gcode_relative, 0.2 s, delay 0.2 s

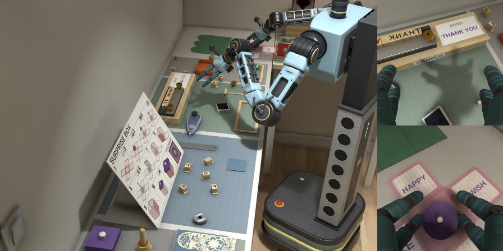R 622 -325 35, 63 -10 -77, -16 -99 0, 43, tips 19 -30 131, 19 30 131, -19 31 131, -19 -31 131. L 471 291 152, 64 9 -77, 14 -99 0, 112, tips 19 66 131, 19 -66 131, -19 -66 131, -19 66 131. Base. Camera -644 1845 1208, 51 -64 -57, -79 -62 0

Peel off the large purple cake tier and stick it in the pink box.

T1 G91 G1 X0.6 Y-0.3 Z-4.7 A0.0 B0.0 C0.0 S42.5
